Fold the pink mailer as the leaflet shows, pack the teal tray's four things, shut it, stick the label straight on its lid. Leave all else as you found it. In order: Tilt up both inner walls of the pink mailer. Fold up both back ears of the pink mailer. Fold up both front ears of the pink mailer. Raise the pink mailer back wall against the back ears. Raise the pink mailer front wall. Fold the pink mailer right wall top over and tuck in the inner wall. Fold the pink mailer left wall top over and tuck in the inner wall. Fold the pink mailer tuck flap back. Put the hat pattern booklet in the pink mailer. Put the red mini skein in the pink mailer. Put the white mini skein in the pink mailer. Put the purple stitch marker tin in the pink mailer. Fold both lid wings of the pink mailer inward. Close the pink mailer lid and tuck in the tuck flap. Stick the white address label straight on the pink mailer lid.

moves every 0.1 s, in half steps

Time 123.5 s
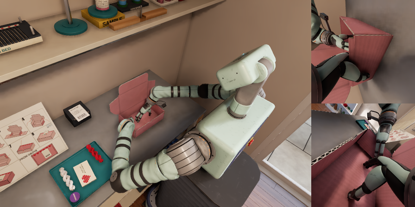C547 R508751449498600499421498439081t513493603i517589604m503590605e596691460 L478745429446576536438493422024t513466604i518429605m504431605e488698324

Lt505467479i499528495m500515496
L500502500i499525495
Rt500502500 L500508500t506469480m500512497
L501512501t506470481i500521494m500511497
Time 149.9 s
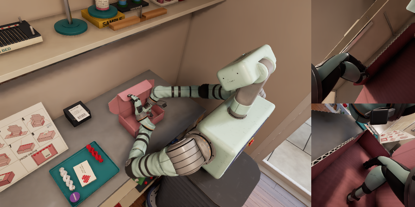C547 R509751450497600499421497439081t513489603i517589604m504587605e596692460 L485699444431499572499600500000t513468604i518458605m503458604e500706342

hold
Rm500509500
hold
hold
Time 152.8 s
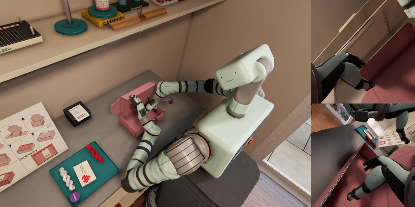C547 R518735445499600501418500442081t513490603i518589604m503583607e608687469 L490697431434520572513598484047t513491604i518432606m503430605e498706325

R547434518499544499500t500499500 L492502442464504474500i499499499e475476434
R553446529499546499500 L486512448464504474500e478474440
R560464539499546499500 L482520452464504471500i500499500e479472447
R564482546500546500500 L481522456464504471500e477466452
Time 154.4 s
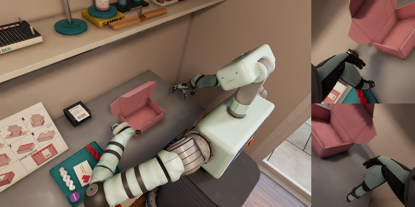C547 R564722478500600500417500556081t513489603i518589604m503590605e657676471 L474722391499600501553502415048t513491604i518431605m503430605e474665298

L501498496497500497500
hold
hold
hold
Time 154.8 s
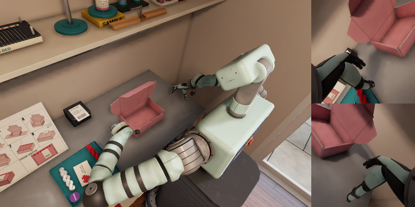C547 R564722478500600500417500556081t513489603i518589604m503590605e657676471 L474722391500600500553500415048t513491604i518431605m503430605e474665298

L500498500
B500502499
B501512498
B503527497
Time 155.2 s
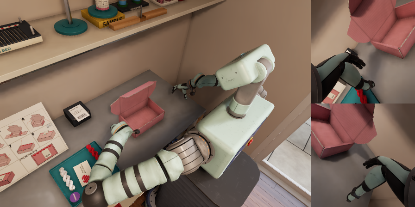C547 R563722478500600500417500556081t513489603i518589604m503590605e656676469 L473721391500600500553500415048t513491604i518431605m503430605e472665297

B504538496
B504539496
B503530497
B502514498
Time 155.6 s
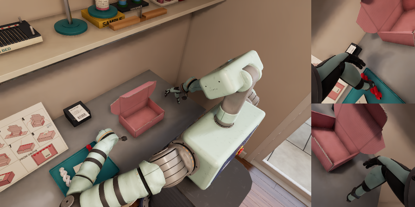C547 R550721466501600501418500557081t513489603i518589604m503590605e645676459 L458723380501600501552500415048t513491604i518431605m503430605e459665289

hold
hold
hold
hold
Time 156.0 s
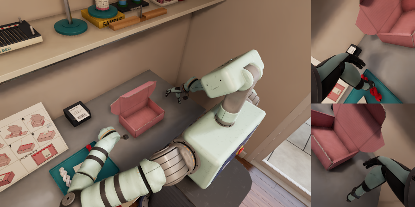C547 R553722469500600500418500557081t513489603i518589604m503590605e645675459 L462721383500600500552500415048t513491604i518431605m503430605e458665290

hold
hold
hold
hold
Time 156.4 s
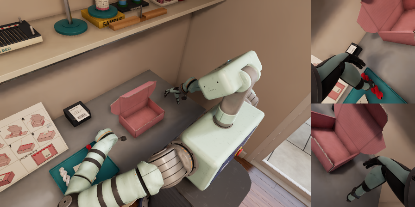C547 R551721467501600500418500557081t513489603i518589604m503590605e645676459 L459722381501600500552500415048t513491604i518431605m503430605e458665289

hold
Le507518498
Le522552491
Le538578489
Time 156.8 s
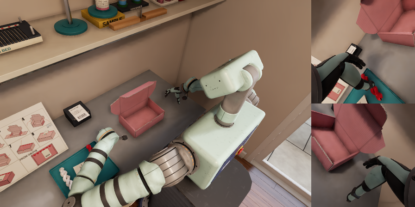C547 R552722468500600500418500557081t513489603i518589604m503590605e645676459 L460722382500600500552500415048t513491604i518431605m503430605e461670288

Le549590494
L501498499e558596502
Le565596512
Le571596523
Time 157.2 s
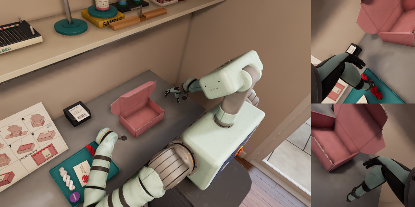C547 R551722467500600500418500557081t513489603i518589604m503590605e645676459 L460722382501600500552500414048t513491604i518431605m503430605e473690289

Le580592534
L501498499e585586547
Le590576559
Le593566571
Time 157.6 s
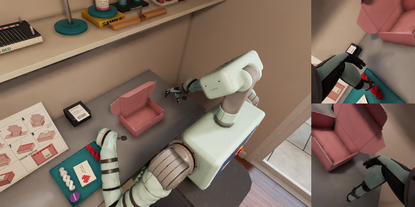C547 R551722467500600500418500557081t513489603i518589604m503590605e645676459 L460722382501600500552500415048t513491604i518431605m503430605e491709298

Le580550570
Le545524542
hold
hold
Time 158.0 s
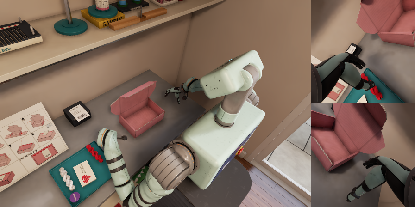C547 R551722468500600500418500557081t513489603i518589604m503590605e645675459 L460722382500600500552500415048t513491604i518431605m503430605e502715307

hold
hold
Re500520489
Re498552470
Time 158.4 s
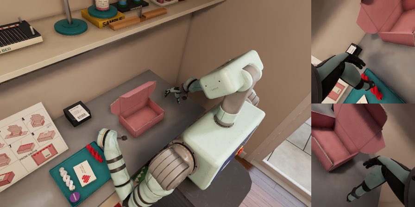C547 R551722468500600500418500557081t513489603i518589604m503590605e645677458 L460722382500600500552500415048t513491604i518431605m503430605e502715307

Re494574456
R500498497e487580447
Re480578443
Re473574439
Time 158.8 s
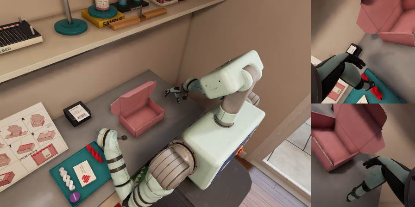C547 R551722468500600500418500557081t513489603i518589604m503590605e642693447 L460722382500600500552500415048t513491604i518431605m503430605e502715307

Re479550458
R501496499
hold
hold
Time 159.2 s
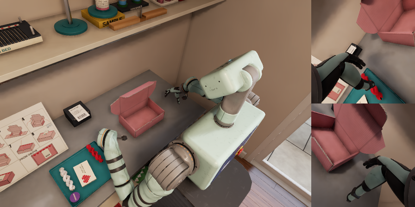C547 R551722468500600500418500557081t513489603i518589604m503590605e640700442 L460722382500600500552500415048t513491604i518431605m503430605e502715307

L498498496500502500500
L490498482500518500500t500506500i500494500m500494500
L478498468500534500500t500512500i500488500m500489500
L470498461500542500500t500516500i500484500m500484500
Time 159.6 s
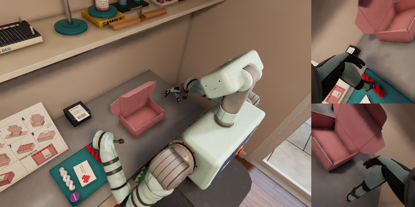C547 R551722468500600500418500557081t513489603i518589604m503590605e640700442 L457722379500600500540500408058t513496604i518425606m503425605e498713303

L470498461500544500500t500515499m500485500e466476463
L472496463500544500500i500492499e469478471
L472496463500542500500
L472496463500542500500i500498499
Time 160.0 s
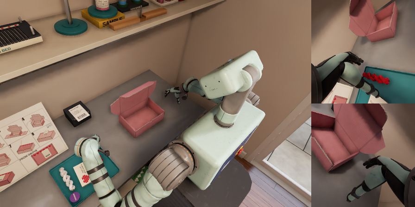C547 R551722467500600500418500557081t513489603i518589604m503590605e640700442 L451722370500600500508500400080t513510603i518413605m503411605e491708295

R501498499 L472498463500542500500
L472498463500542500500
L472496463500544500500e469474493
L473498464500544500500
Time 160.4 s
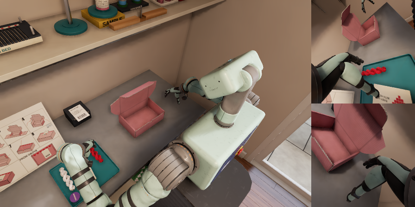C547 R551722467500600500418500557081t513489603i518589604m503590605e640700442 L445722363500600500479500402080t513510603i518414605m503410605e483702292

L473500464500542500500
L473504464499542501500
L476510467499542501500
L482520472499542501500
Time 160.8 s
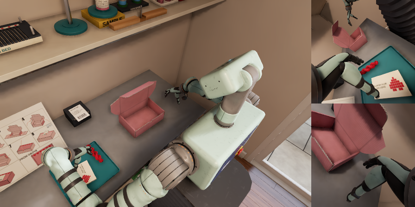C547 R551722467500600500418500557081t513489603i518589604m503590605e640700442 L439723356500600500449500414080t513510603i518415605m503410605e476695291

L488532481499542501500e482494525
L494538492500542500500
L501538499500540500500
L503522500499524501500
